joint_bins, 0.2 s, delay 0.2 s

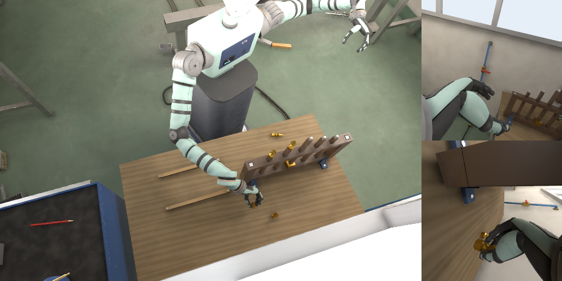R joints 39 44 -18 75 79 -52 -63, 653 -320 70, 64 -24 -73, 35 94 0, 15, tips 12 24 106, 19 53 104, 3 51 102. L joints -3 71 46 114 129 -78 74, 409 387 384, 22 -84 -50, -97 -26 0, 56, tips 13 -5 104, 18 -74 106, 4 -74 105. Torso joints 249. Base. Camera 710 -614 1224, -33 26 -91, 60 80 1

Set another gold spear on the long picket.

149 133 124 129 141 106 150 1 128 128 128 128 128 128 128 128 128 128 128 128 128 128 128 128 178 128 128 128 128 128 128 128 128 128 128 128 128 128
